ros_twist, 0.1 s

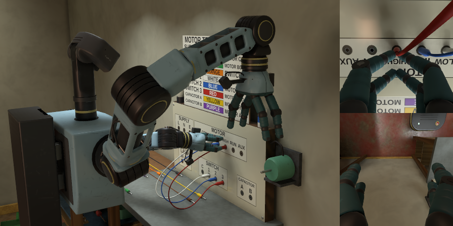R 317 -420 444, 0 0 -100, 0 100 0, 112, tips 19 -66 131, 19 66 131, -19 66 131, -19 -66 131. L 588 132 237, 98 0 -22, 0 100 0, 2, tips 19 10 130, 19 -9 131, -19 -6 130, -19 6 130. Base. Camera -310 -1211 691, 45 87 -20, 88 -47 -3

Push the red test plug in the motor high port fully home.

right_twist: {linear: {x: -0.010, y: 0.000, z: 0.002}, angular: {x: 0.00, y: 0.00, z: 0.00}}
right_gripper: {position: 0.112}
right_thumb: {thumb_x: 0.000, thumb_y: 0.000, thumb_z: 0.000}
right_index: {index_x: 0.000, index_y: 0.000, index_z: 0.000}
right_middle: {middle_x: 0.000, middle_y: 0.000, middle_z: 0.000}
right_ring: {ring_x: 0.000, ring_y: 0.000, ring_z: 0.000}
left_twist: {linear: {x: -0.019, y: -0.001, z: 0.003}, angular: {x: 0.00, y: 0.00, z: 0.00}}
left_gripper: {position: 0.000}
left_thumb: {thumb_x: 0.000, thumb_y: 0.000, thumb_z: 0.000}
left_index: {index_x: 0.000, index_y: 0.000, index_z: 0.000}
left_middle: {middle_x: 0.000, middle_y: 0.000, middle_z: 0.000}
left_ring: {ring_x: 0.000, ring_y: 0.005, ring_z: 0.010}
cmd_vel: {linear: {x: 0.000, y: 0.000}, angular: {z: 0.00}}
